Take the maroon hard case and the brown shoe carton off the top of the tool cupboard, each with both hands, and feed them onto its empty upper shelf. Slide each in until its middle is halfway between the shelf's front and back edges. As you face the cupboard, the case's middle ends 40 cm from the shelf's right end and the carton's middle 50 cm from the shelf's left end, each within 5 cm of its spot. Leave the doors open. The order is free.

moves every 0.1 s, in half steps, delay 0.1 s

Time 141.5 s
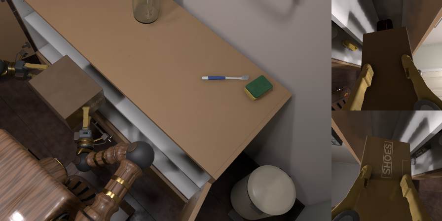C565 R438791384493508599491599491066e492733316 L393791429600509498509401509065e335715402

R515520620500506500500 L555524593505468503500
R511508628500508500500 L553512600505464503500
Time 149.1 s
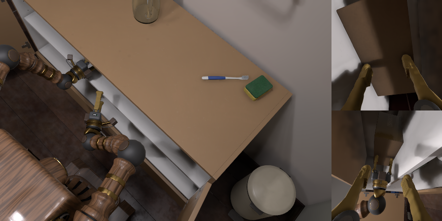C565 R447798404507510599491599491068e485738319 L443802460570507571506400505067e366732405

R493478491500500500513e504498499 L422470422502500499522e438480503
R491476490e504500499 L417466417502500499500e434480500
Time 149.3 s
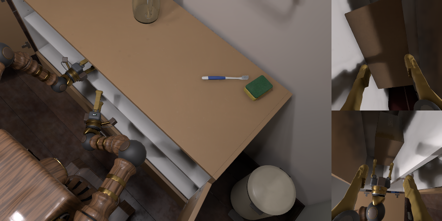C565 R447797404507510599491599491077e486737319 L438800455570508571506400505078e361729406

R491476490500500500511e504492499 L418464415502500499512e437478497
R492476492 L419466419e434482493
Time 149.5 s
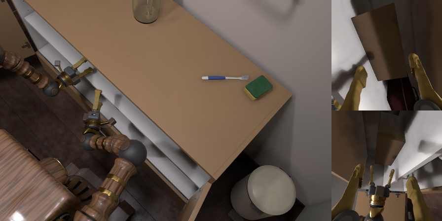C565 R446795403507510599491599490090e486736319 L430797448570508571506400505092e354726406

R492476492 L425468423
R494482493 L440474440
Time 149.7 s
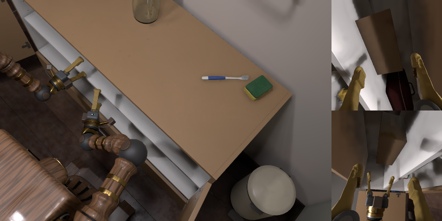C565 R445793402507510599491599490098e487735319 L424795441570508571506400505100e347724405

R494488493 L457480456
L477488475
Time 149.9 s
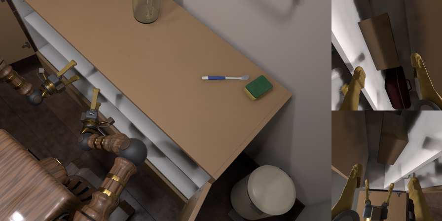C565 R445792402507510599491599490098e487733319 L418792435570508571506400505100e341722404

hold
hold
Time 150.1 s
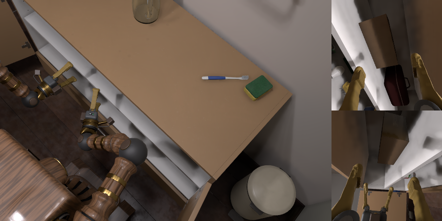C565 R445791402507510599491599490098e487733319 L415791432570507571506400505100e338722403

hold
hold
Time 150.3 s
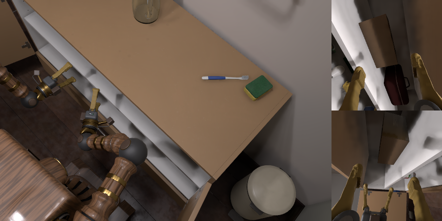C565 R445791402507510599491599490098e487733319 L415791432570507571506400505100e338722403

hold
hold
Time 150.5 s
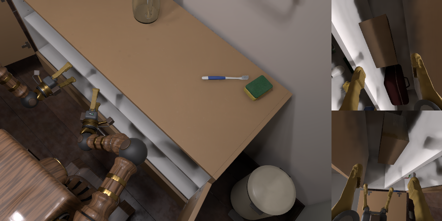C565 R445791402507510599491599490098e487733319 L415791432570507571506400504100e338722403

hold
hold
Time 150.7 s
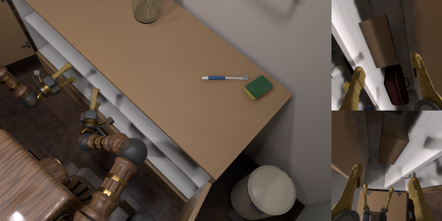C565 R445791402507510599491599490098e487733319 L415791432570507571506400504100e338722403

hold
hold
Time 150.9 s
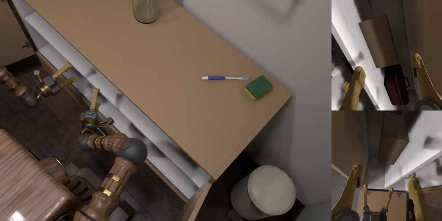C565 R445791402507510599491599490098e487733319 L415791432570507571506400504100e338722403

done
